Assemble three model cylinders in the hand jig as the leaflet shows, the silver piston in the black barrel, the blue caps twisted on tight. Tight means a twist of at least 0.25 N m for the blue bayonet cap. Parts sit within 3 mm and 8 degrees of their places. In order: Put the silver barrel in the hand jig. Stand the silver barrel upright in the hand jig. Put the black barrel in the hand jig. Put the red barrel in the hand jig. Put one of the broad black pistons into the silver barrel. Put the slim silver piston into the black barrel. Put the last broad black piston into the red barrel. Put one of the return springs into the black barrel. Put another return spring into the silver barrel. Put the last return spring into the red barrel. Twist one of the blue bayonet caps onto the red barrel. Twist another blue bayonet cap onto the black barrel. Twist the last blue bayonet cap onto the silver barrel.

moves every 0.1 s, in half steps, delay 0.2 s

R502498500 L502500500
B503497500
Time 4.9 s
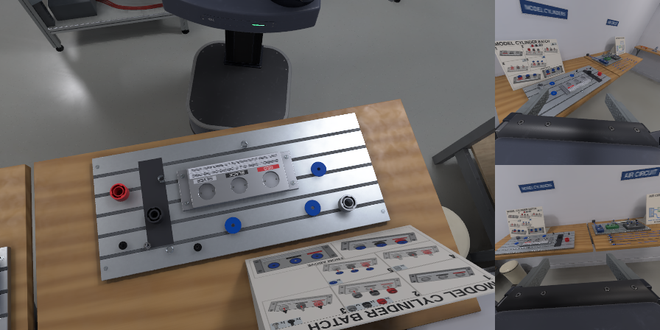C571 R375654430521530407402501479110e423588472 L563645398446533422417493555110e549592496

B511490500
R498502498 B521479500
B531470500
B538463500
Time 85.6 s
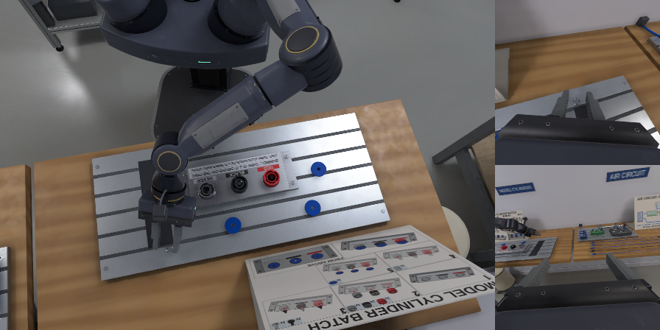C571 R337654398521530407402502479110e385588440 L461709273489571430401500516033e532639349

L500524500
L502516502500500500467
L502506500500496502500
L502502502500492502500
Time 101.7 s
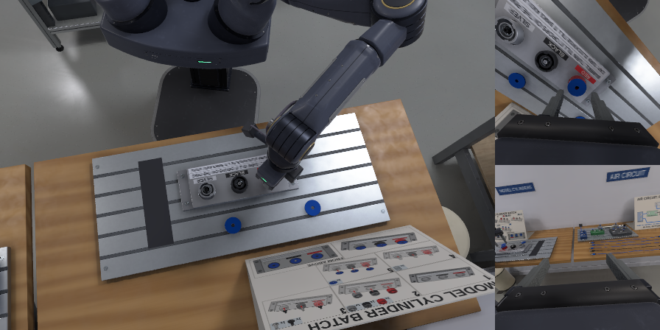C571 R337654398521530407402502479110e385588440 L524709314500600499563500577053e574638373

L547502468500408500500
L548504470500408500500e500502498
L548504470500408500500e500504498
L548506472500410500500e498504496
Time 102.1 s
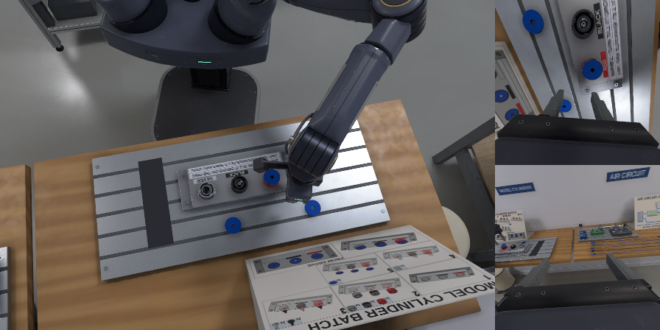C571 R337654398521530407402502479110e385588440 L532709309500600500513500599053e573636374

L542504474498418500500
L536502477498428498500
L530500481500442498500
L521500486500460500500
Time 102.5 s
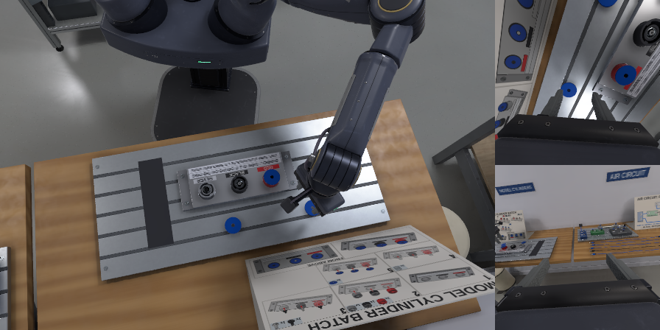C571 R338654398521530407402502479110e385588440 L543710302500600500445500583056e573637373

L511500493498478500500
hold
hold
hold
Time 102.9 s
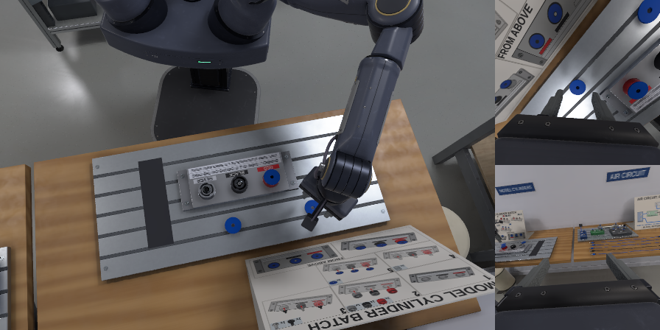C571 R338654398521530407402501479110e385588440 L546711299500600500425500567056e572637372

L500516502500504500500
L500534502500506500500
L500542504
L500538504500504500500
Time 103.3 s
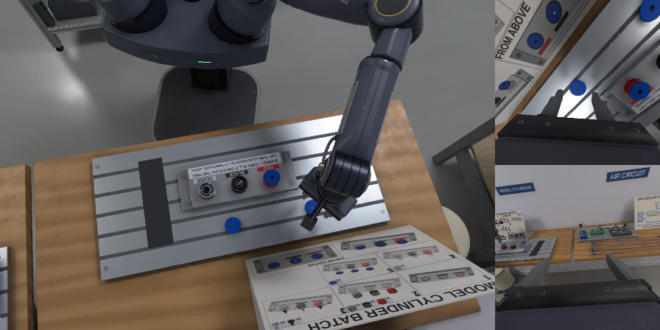C571 R337654398521530407402501479110e385588440 L546713299500600500427500568056e572638372

L500526502500502500500
L500516502500500500460
L500506502500496500460
L500502502500494500460
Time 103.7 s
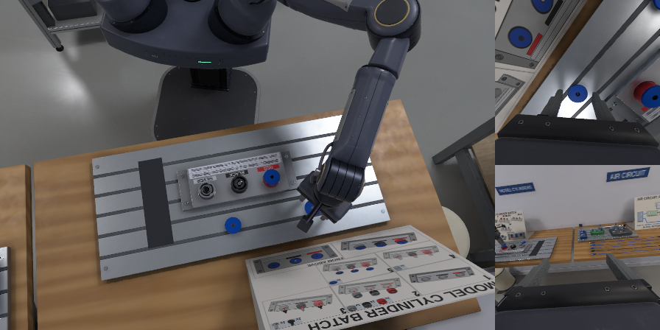C571 R338654398521530407402501479110e385588440 L547720299500600500428500569056e573642370

L500498500500494500500
L500498500500498500460
L500500502500500500461
hold
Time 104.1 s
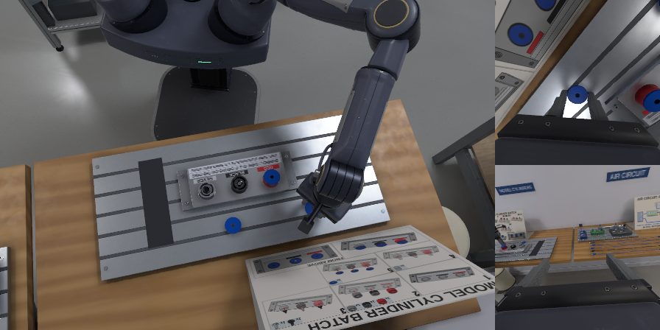C571 R338654398521530407402501479110e385588440 L547721299500600500425500567039e573642370

hold
L500482502
L496464504500498500500
L483444508498490500500
L465442517500478500500
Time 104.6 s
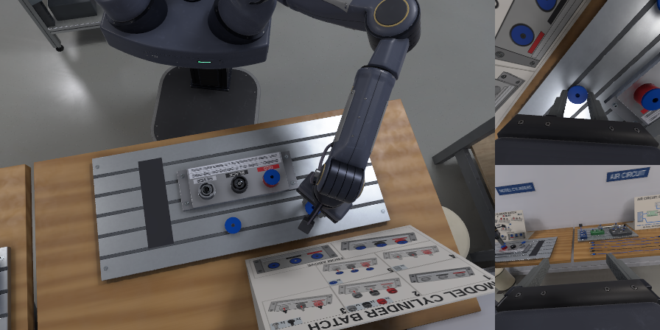C571 R338654398521530407402501479110e385588440 L547719299500600500426500567038e573642370

L436454528500460500500
L413478538500448500500
L403494543500442500500e477474494
L401498545500438502500
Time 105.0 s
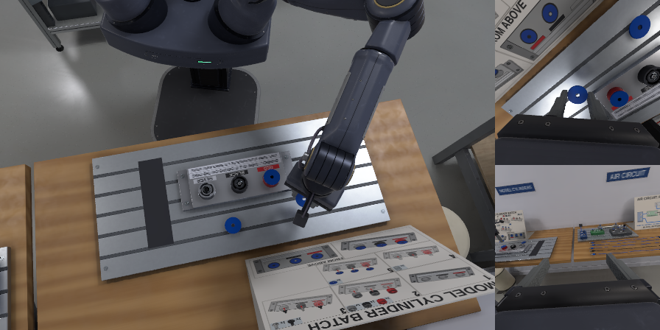C571 R338654398521530407402501479110e385588440 L537709303500600500413501550038e570634372

L405498542500438502500
L405498542502440500500
L409498538500444500500
L423498533500450500500
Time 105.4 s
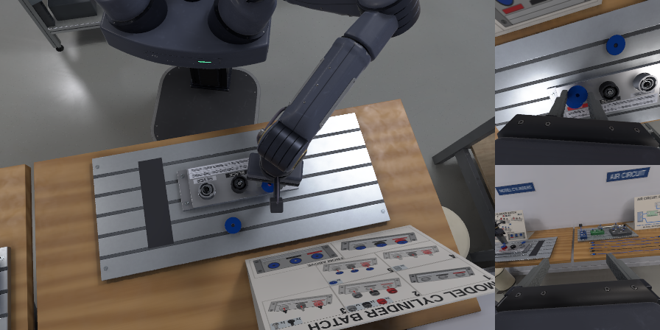C571 R338654398521530407402501479110e385588440 L516709312500600500400500508038e565628371

L440498527500460502500
L458498522500472502500
L479498512500486500500
hold
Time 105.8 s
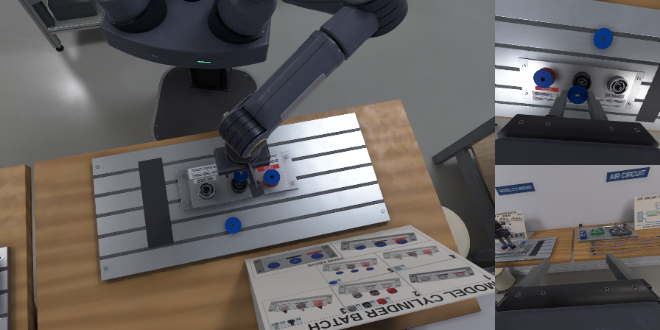C571 R337654398521530407402502479110e385588440 L501709318500600500403500475038e556623367

hold
hold
L505502490
L508506477
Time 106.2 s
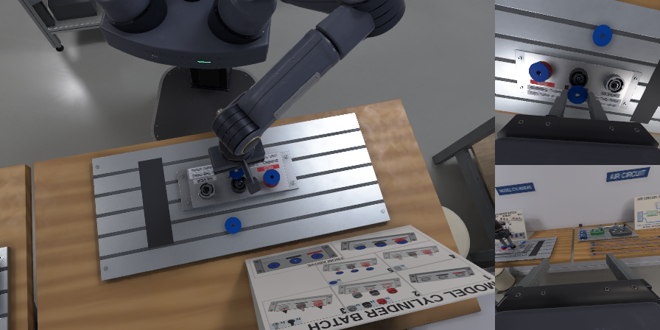C571 R337654398521530407402502479110e385588440 L499709319500600500404500472038e555623367

L510510473
L510510477
L507508485
L503508494
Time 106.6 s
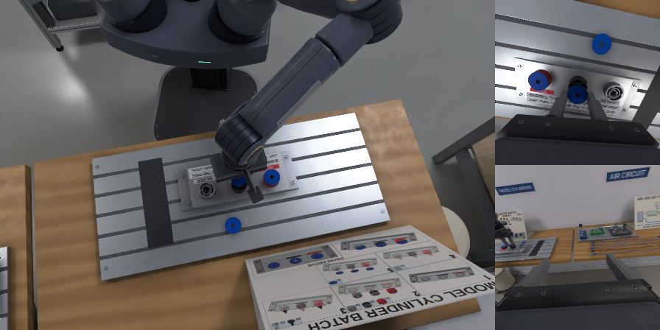C571 R337654398521530407402502479110e385588440 L501710314500600500404500472038e554625365

L502506498
L500506500498504500500
L500506502498512500500
L502506502500522500500
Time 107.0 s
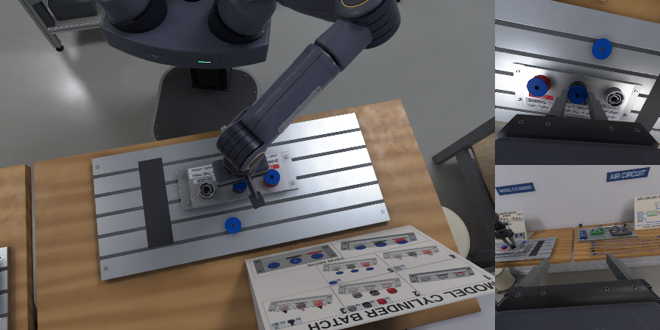C571 R337654398521530407402502479110e385588440 L501712312500600500404500472038e554627364

L502504502502536500500e510518495
L502504502500548500500
L502504502500554502500
L502504504500556500500
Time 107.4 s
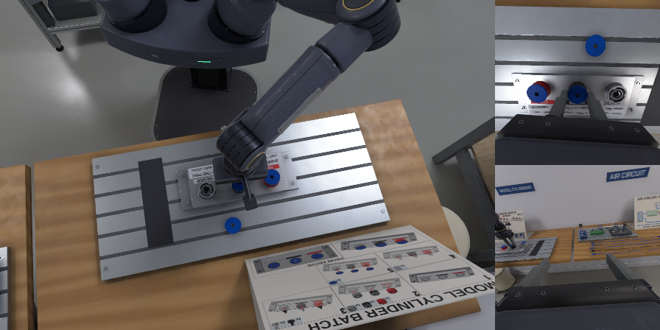C571 R337654398521530407402502479110e385588440 L501712312501600500400500492038e555628363

L502502502500556500500
L500500502500554500500
L500498502500556500500
L500498502500556500500
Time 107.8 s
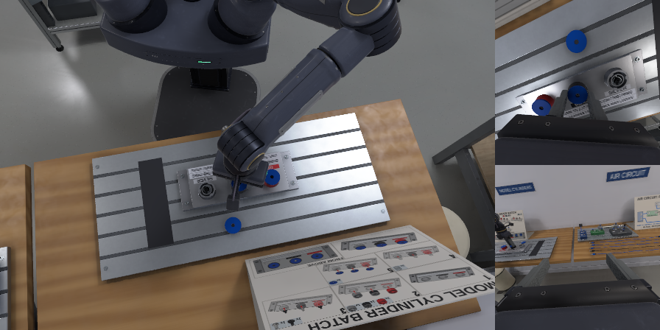C571 R337654398521530407402502479110e385588440 L501713312500600500405500531038e557631363

L502500502500554500500
L502500502500554500500
L502498502500554500500e508516497
L502498502500554500500
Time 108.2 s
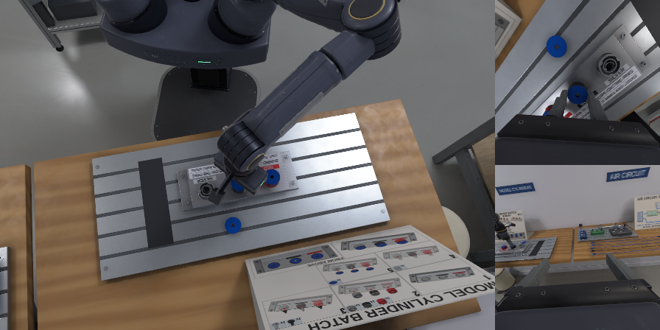C571 R337654398521530407402502479110e385588440 L501713312500600500425500566038e558633362

L502498502500554500500
L500498502500554500500
L500498502500556500500
L500498502500556500500
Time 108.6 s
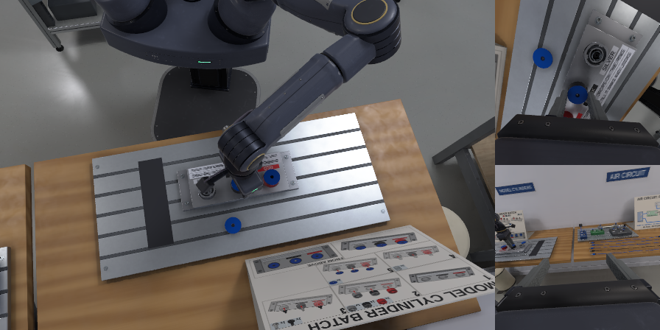C571 R337654398521530407402502479110e385588440 L501713312500600500455500589038e559635362

L500500502500558500500
L502500502500558500500
L500500502500558500500e506518495
L500498502500558500500
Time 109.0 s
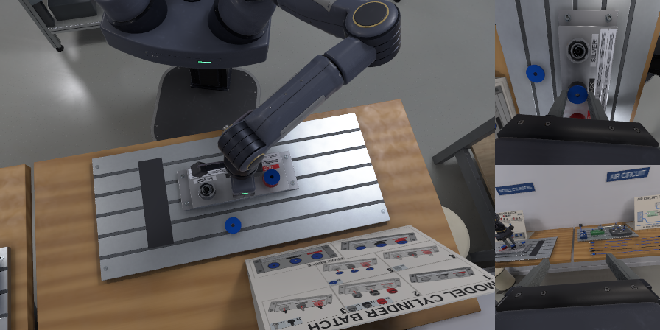C571 R337654398521530407402502479110e385588440 L501713312500600499493501600039e560637362

L500498502502556500500
L500500502502554500500
L500500502500538500500
L502500502500520500500
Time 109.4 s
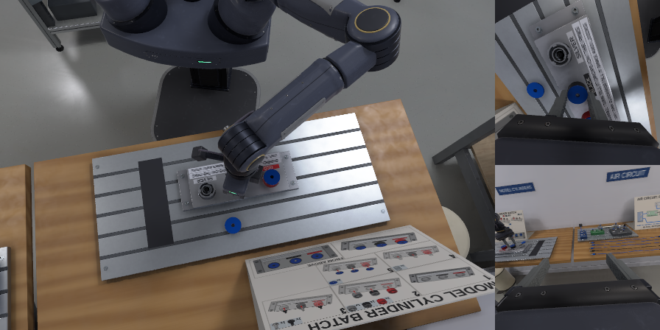C571 R337654398521530407402501479110e385588440 L501713312500600500528500596039e561640361

L502500502500508500500
hold
hold
L500500502500530500500
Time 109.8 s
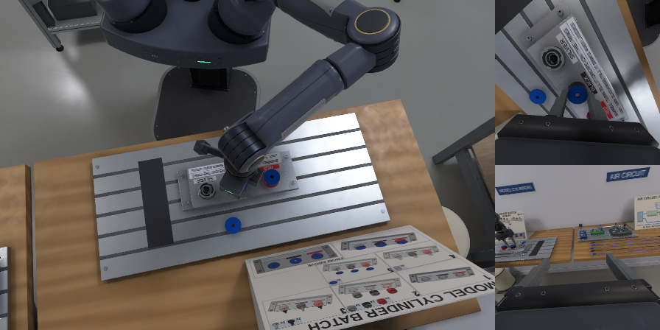C571 R337654398521530407402502479110e385588440 L501713312500600500544500590038e561641361

L500500502500560500500
L500500502500572500500
L500500502500574500500e506518497
L502500502500566500500
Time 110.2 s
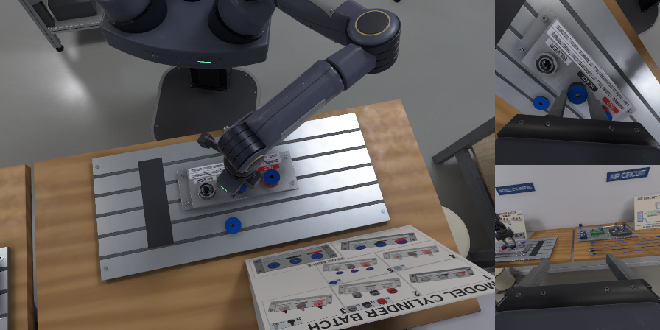C571 R337654398521530407402502479110e385588440 L501713312500600500566500575039e561642361

L502500500500552500500
L500500502500532500500
L500500502
hold
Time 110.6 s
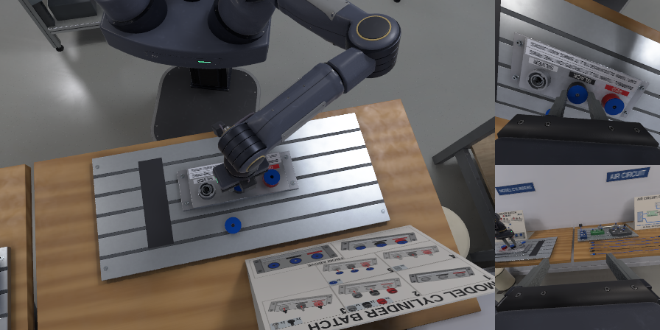C571 R337654398521530407402502479110e385588440 L501713312500600500591500542039e562644360

hold
L500498502500500500514
hold
hold
hold
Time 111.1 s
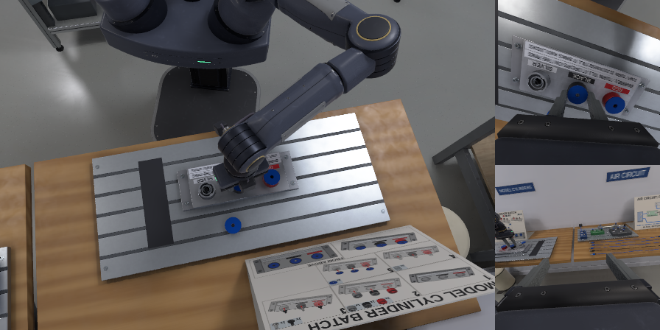C571 R337654398521530407402502479110e385588440 L501713312500600500591500541039e562644360

hold
hold
hold
hold
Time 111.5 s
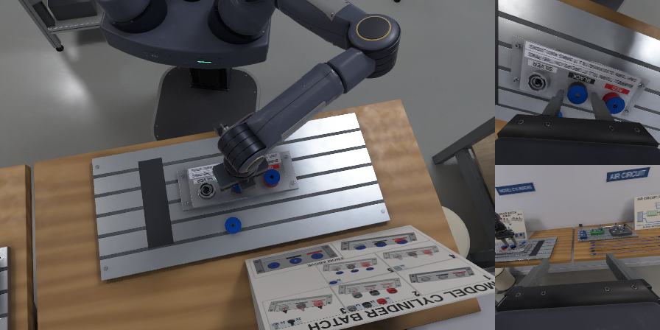C571 R337654398521530407402502479110e385588440 L501713312500600500591500541053e562644360

L500484498500494500500
L499472492500482500500
L498474482498462500500
L498484472500442500500
L495494464500426500500
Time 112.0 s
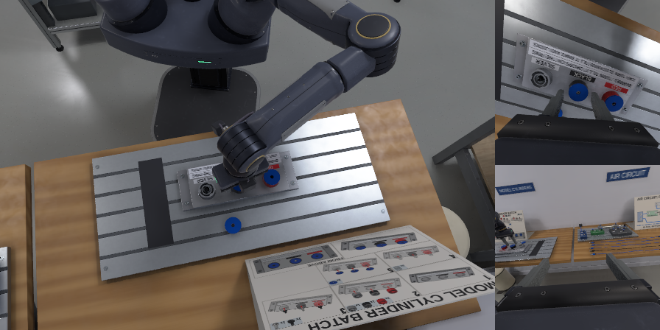C571 R337654398521530407402502479110e385588440 L501711312500600500590500543053e561643360

L492500459500418500503e470504481
L494502456500414500500e470508481
L494502456500414500500e470510481
L494504458498414500500e468506481
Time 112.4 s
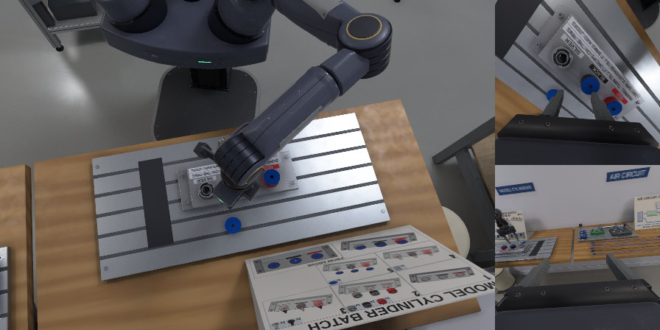C571 R337654398521530407402502479110e385588440 L500709304500600500556500583053e556642357

L494504458498416500500
L495504462498422500500
L495502466500432500500
L496502476500448500500
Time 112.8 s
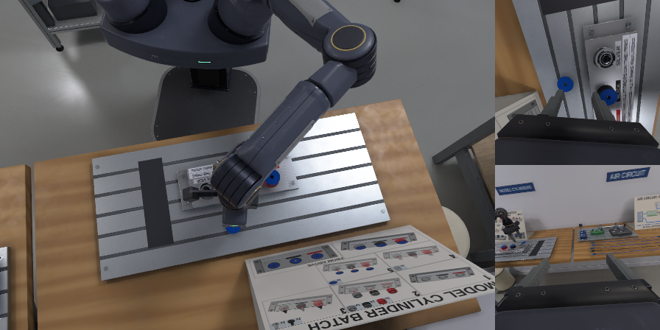C571 R337654398521530407402501479110e385588440 L499710296500600500505500600056e550643353

L496500482498462500500
L499500492498480500500
hold
hold
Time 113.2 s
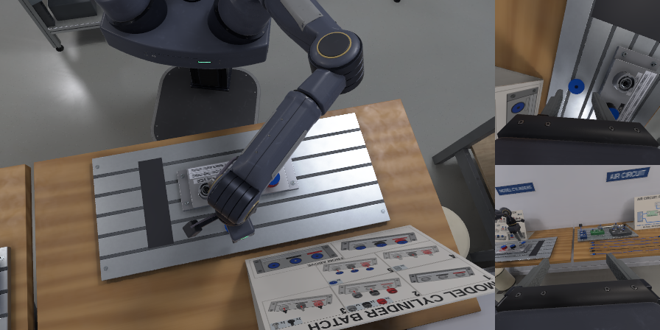C571 R337654398521530407402502479110e385588440 L498710289500600500461500592056e544644351

L500518500500504500500
L500534500500506500500
L500542500500506500500
L502538502
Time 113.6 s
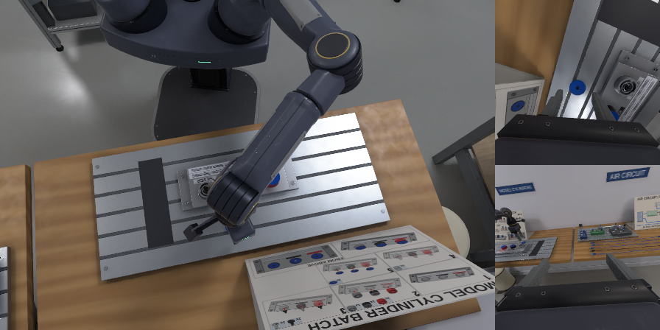C571 R337654398521530407402502479110e385588440 L497712288500600500456500590056e544645351

L502528502
L502514502500500500460
L500506502500498500460
L500502502500494500460
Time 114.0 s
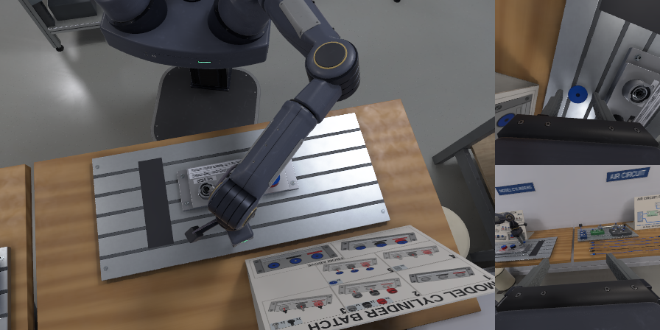C571 R337654398521530407402502479110e385588440 L497719288500600500459500591056e544649350

L500500502500494500460
L500498502500498500460
L500500502
hold
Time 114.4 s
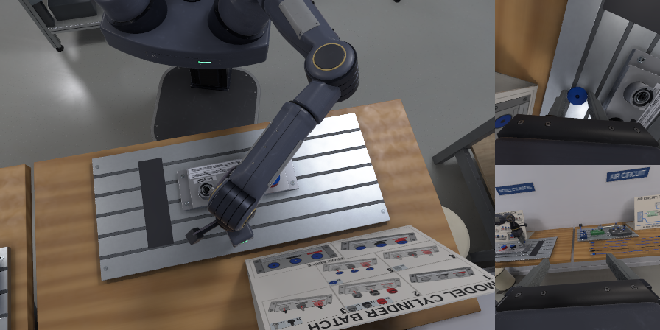C571 R337654398521530407402502479110e385588440 L497721288500600500456500590039e544649349

hold
L502482502
L500462504500496500500
L491444517498478500500
L481440534500456500500
L468456553500430500500
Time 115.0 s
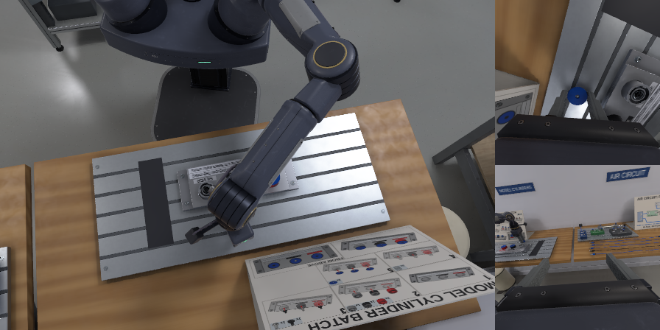C571 R337654398521530407402502479110e385588440 L497717288500600500455500589039e544647350

L461480564500414500500
L458494572500404500500
L460496570500404502500e499468512
L462498566500410502500
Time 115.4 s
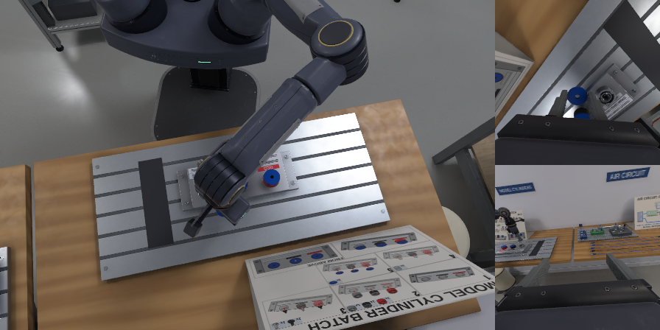C571 R337654398521530407402502479110e385588440 L492709296500600500426500567039e545638353

L467498557500420500500
L474500544502438500500
L483500534502456500500
L492498519500476500500
